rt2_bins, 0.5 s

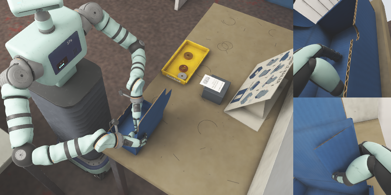R 539 -92 1039, 0 87 -49, 98 -10 -17, 11, tips 12 28 104, 17 52 105, 3 52 106. L 443 3 913, 3 -2 -100, -61 79 -4, 81, tips 13 12 102, 18 -88 105, 3 -90 105. Base. Camera 816 -519 2063, -29 48 -83, 85 52 0

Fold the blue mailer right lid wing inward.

0 128 128 128 128 128 128 234 129 131 127 128 127 128 128 128 128 128 128 128 128 128 128 24 128 128 128 128 128 128 128 129 128 128 128 128
